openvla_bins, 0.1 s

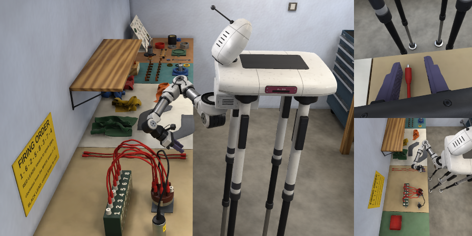R 23 165 1987, 74 56 37, 7 48 -87, 36. Base. Camera 1202, 0 -87 -49

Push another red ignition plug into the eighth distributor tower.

128 132 134 127 129 128 83 128 128 128
